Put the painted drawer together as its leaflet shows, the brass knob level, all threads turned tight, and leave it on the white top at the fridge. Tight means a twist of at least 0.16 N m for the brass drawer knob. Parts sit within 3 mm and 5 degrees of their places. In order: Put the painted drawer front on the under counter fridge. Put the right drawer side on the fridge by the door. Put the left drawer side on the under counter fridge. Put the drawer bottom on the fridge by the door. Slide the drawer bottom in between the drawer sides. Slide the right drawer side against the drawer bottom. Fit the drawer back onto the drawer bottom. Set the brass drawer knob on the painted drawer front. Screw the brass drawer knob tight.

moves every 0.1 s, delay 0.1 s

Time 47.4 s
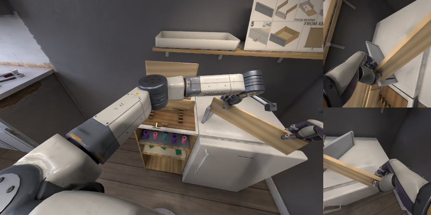C543 R625593312474593527574501568006t515534625i520555625m503555625r487556622l472555610e638563202 L584593357478595523426499433006t515465624i520444625m504443625r487443621l472445609e494551328 E522543

R500512500 L499512500
R500525500 L499525500
R500533500 L499533500
R501532500 L500533500
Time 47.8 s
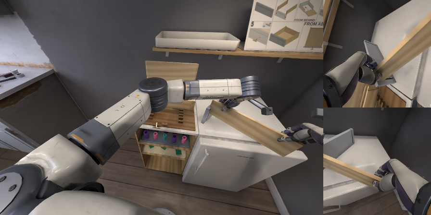C543 R625601313474593527574501568006t515534625i520555625m503555625r487556622l472555610e637565201 L584601357477595523426499433006t515465624i520444625m504443625r487443621l472445609e493556328 E522543

R501532499 L499533500
R500531499 L499531500t503474489e500515498
R500529499 L499530500e500513498
R500526500 L499527500e501512498
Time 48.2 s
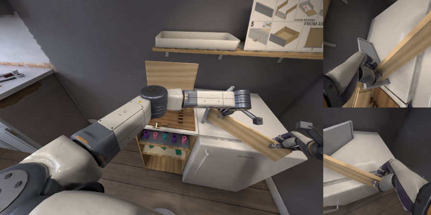C543 R625614313474593527573501568006t515534625i520555625m503555625r487556622l472555610e637568201 L584614357477595523426499433006t515465624i520444625m504443625r487443621l472445609e493563327 E522543

R501521500 L499521500
R501514499 L499514500
R500507499 L499508500
R500504499 L499504500
